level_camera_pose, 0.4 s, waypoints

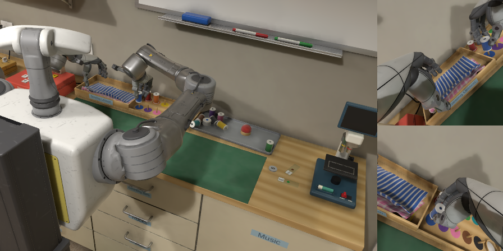R -169 770 1358, -14 98 12, 41 -5 91, 20, tips 16 33 134, 25 69 135, 6 69 135, -11 63 131. L -365 732 1403, 8 99 11, -60 14 -79, 77, tips 11 -4 134, 25 -97 135, 6 -98 135, -12 -98 131. Base. Camera 851, 4 56 83, 100 -7 0
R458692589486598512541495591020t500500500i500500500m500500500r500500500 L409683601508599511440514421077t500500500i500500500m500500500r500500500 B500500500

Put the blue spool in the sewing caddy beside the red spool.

R458693589486598512540495591005t499513496i499493498m500494497 L409683601508599511440514421076t500499499m500501500r500501500 B500499500
